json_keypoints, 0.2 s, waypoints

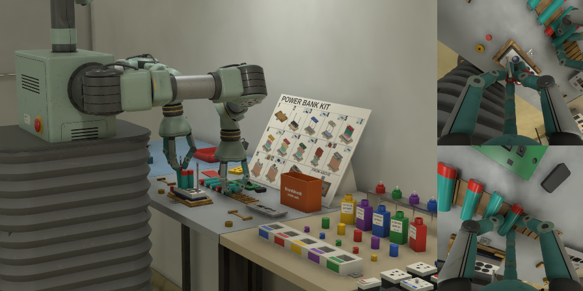R 510 -19 20, 1 0 -100, 0 -100 0, 20, tips 0 -20 147, 14 10 146, -14 10 146. L 366 37 99, 8 -4 -100, 96 -25 9, 14, tips 0 15 146, 14 -8 147, -13 -7 146. Base. Camera -588 -1786 577, 50 84 -20, 86 -51 -1
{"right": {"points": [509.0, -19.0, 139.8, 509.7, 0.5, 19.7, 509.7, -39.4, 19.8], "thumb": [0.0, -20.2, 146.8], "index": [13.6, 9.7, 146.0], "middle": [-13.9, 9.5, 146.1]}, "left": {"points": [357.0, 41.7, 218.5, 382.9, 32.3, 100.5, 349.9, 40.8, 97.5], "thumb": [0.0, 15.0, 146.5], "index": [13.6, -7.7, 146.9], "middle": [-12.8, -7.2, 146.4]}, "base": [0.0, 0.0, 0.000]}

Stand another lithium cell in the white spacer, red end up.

{"right": {"points": [509.0, -18.8, 139.5, 509.7, -6.7, 19.5, 509.7, -31.8, 19.6], "thumb": [0.0, -13.3, 143.8], "index": [10.6, 2.7, 143.8], "middle": [-10.6, 5.1, 144.6]}, "left": {"points": [357.0, 42.1, 216.3, 376.1, 34.3, 97.7, 356.6, 39.4, 95.9], "thumb": [0.0, 10.0, 144.6], "index": [6.7, -2.9, 143.1], "middle": [-7.9, -5.2, 144.3]}, "base": [0.1, 0.1, 0.000]}
